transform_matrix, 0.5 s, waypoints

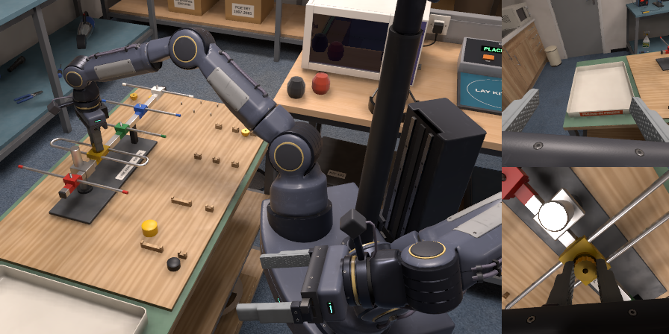R 520 -547 148, 0 0 -100, 33 -94 0, 25. L 296 255 421, 84 -44 -31, -52 -81 -27, 110. Base. Camera 435 667 972, -23 -75 -62, -96 28 1
right matrix: 0.944 0.329 0.002 0.520 0.329 -0.944 -0.002 -0.547 0.002 0.003 -1.000 0.148; gripper: 0.025
left matrix: 0.135 -0.521 0.843 0.296 -0.385 -0.811 -0.439 0.255 0.913 -0.266 -0.310 0.421; gripper: 0.110
base: 0.000 0.000 0.000

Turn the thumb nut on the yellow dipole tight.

right matrix: 0.861 0.508 -0.002 0.518 0.508 -0.861 0.000 -0.547 -0.002 -0.001 -1.000 0.147; gripper: 0.037
left matrix: 0.133 -0.520 0.843 0.295 -0.385 -0.811 -0.440 0.255 0.913 -0.266 -0.309 0.421
